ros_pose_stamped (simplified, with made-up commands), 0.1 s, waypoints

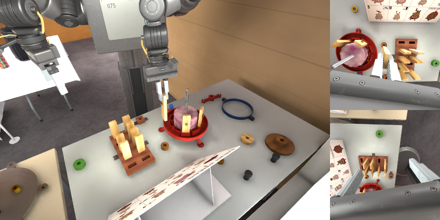R 460 -281 380, 0 0 -100, -84 -54 0, 110. L 506 65 288, 25 2 -97, 10 -99 1, 11. Base. Camera 1011 -44 669, -74 16 -65, 24 97 -3
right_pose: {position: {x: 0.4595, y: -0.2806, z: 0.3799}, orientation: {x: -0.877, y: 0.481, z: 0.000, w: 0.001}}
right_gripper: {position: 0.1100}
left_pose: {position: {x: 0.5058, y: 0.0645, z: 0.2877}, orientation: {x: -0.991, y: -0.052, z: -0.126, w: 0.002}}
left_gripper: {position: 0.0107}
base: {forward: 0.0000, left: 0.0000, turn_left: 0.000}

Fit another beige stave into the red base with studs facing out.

right_pose: {position: {x: 0.4599, y: -0.2802, z: 0.3799}, orientation: {x: -0.878, y: 0.479, z: 0.002, w: 0.001}}
left_pose: {position: {x: 0.4902, y: 0.0958, z: 0.2949}, orientation: {x: -0.976, y: -0.180, z: -0.121, w: 0.021}}
left_gripper: {position: 0.0000}
base: {forward: -0.0002, left: 0.0000, turn_left: 0.000}
